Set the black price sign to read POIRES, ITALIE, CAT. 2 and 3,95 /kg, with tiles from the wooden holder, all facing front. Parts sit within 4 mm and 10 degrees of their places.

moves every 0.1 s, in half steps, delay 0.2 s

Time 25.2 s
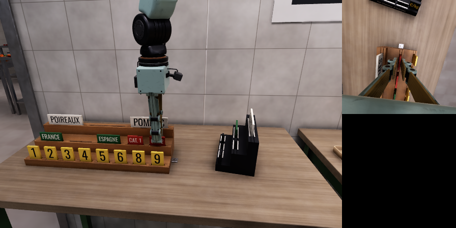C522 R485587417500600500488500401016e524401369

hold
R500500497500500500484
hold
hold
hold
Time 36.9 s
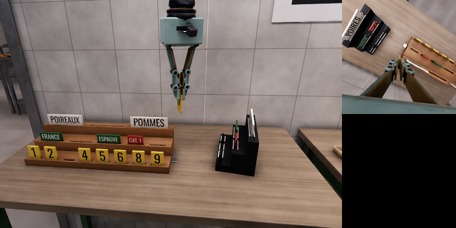C522 R512554434498600500402498483005e554386360

R621532527500542494500
R607556524500538494500
R585574521501530496500
R557580513501520496500
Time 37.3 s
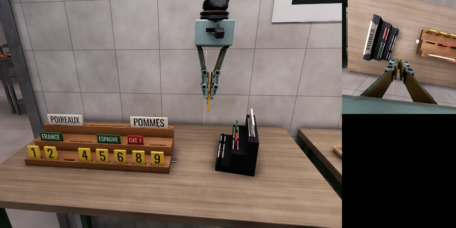C522 R537559439498600499401498514005e565387367

R533578506501512496500
R513566504
R504550501
R501532499
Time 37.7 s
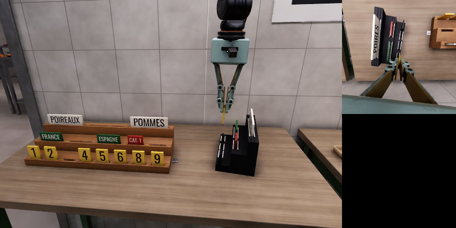C522 R548574442499600499404499527005e566394379

R500516497
R500508500
hold
hold
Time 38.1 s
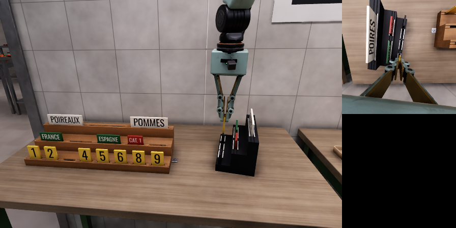C522 R548580442500600500404500527005e564396381

hold
R499508499
R500516497
R501526499
R501532499
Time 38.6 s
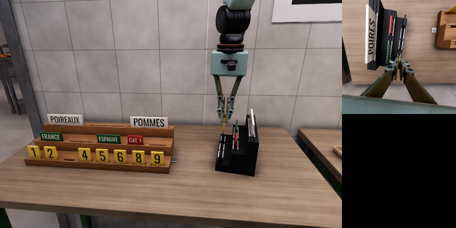C522 R548582442500600500404500527005e564397383

R500536500
R500536500
R500528500
R501520499
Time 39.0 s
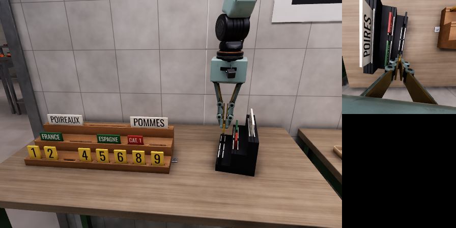C522 R548589442500600499404500527005e563401388

R500512497
R500508500
hold
hold
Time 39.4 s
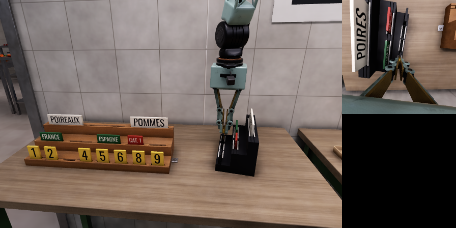C522 R548592442500600500404500527005e562403390

R500504500500500500510
hold
hold
hold
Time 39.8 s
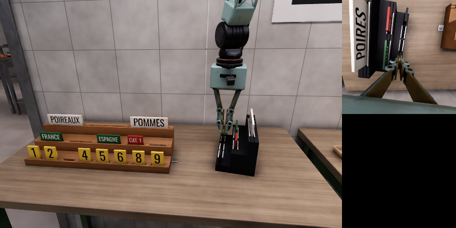C522 R548592442500600500404500527005e562403390

hold
hold
R500494500
R500488500
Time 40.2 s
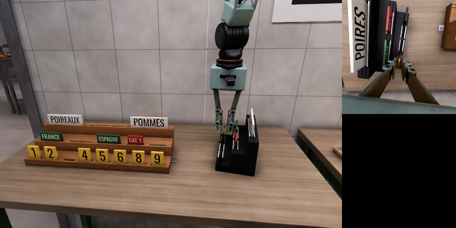C522 R548593442500600500404500527016e562403390

R500470500
R500448500
R491436495500494500500
R480442486500484500500
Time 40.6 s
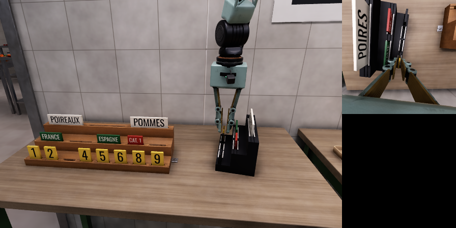C522 R548589442500600500404500527016e563399386

R458460474499468499500
R434480456499448499500
R409494441500430500500
R395500430500418500500
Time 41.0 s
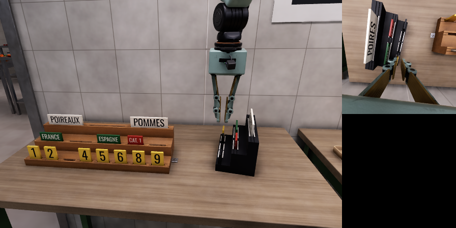C522 R542578438500600500401500510016e560393376

R386500425499410501500
R382502424496408502500
R382502424497408503500
R381500422497408503500
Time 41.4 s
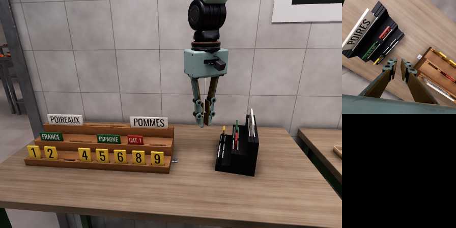C522 R520577423501600501413502451016e545392367

R391502426496412504500
R401506436496422504500
R422518451496438504500
R445534465496458504500
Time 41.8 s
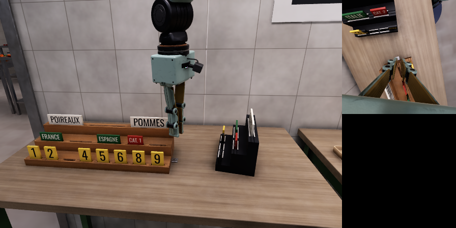C522 R496578407502600501462502408016e531392358

R470548482496478504500
R488550492
R499546499499498504500
R501538501
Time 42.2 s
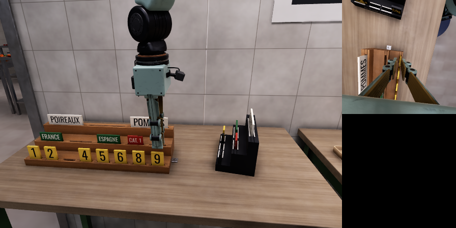C522 R486585400502600501488501401016e522397360

R500524500
R500512500
R500504500
hold
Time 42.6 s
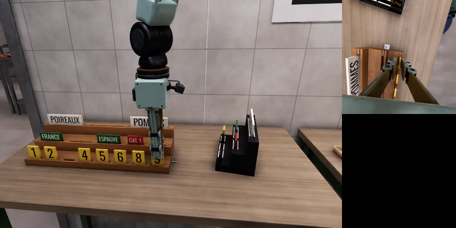C522 R486592400500600500488500401016e520401364

hold
R501500499500500500484
R500500497
hold
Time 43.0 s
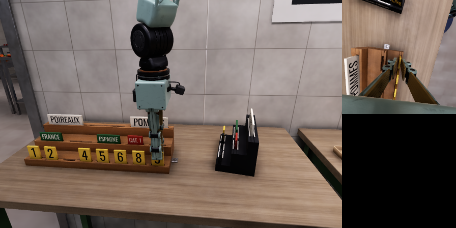C522 R486592400500600500488500401016e520401364

hold
hold
hold
R500492500
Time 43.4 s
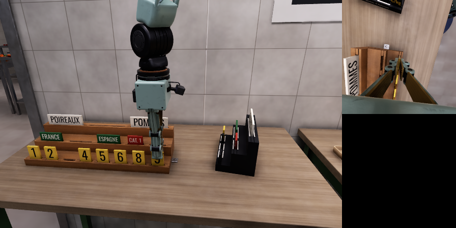C522 R486592400500600500488500401005e520401364

R500480500
R500454500
R501434501500502500500
R513424504499510499500
R524432512499520499500
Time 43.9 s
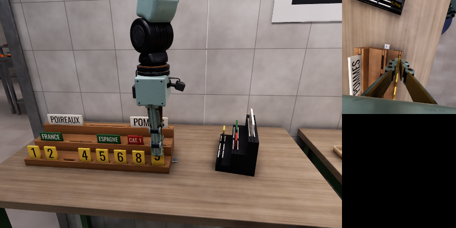C522 R486586400500600501488500401005e525395358

R544454523499538499500
R564478531500556500500
R584496539500572500500
R594500543499580499500
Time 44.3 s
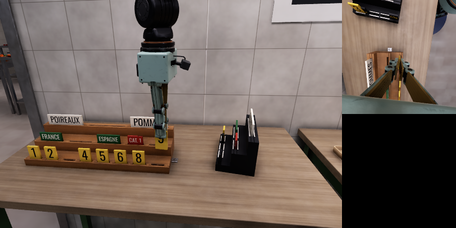C522 R493573403500600500468500405005e536389355

R599500544500582497500
R600500546501584496500
R600500546501584496500
R600502546501584496500
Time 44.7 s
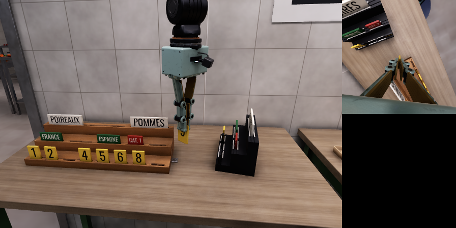C522 R513573412498600499421498439005e548388361

R597502543500582494500
R590502539500576494500
R574508535501562493500
R556514526503548494500
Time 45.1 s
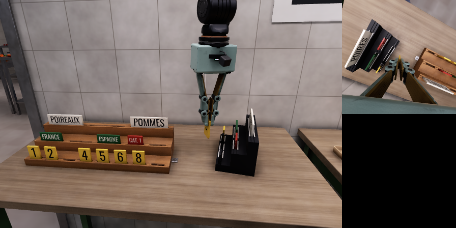C522 R533573422498600499400498496005e560388366

R533522515501528496500
R516528507501514496500
R504528504
R501522501
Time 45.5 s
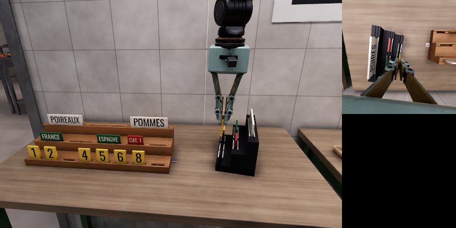C522 R544576426499600499403499526005e562390372

R500512500
R500506500501500501500
hold
hold
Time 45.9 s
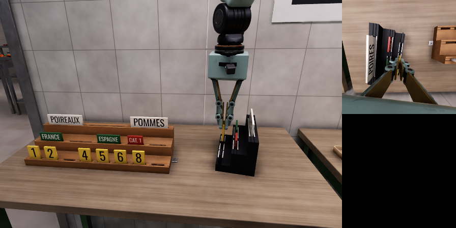C522 R544580427500600500404500527005e561392374

R500500500
hold
R500502500
R499506499
R499514499
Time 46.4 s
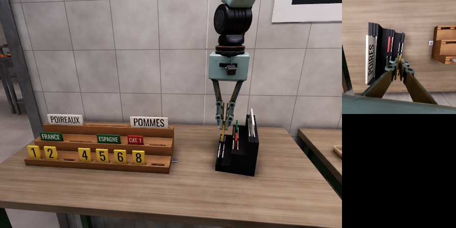C522 R544581427500600500404500527005e561392374

R499526499
R499536499
R499538499
R500534500
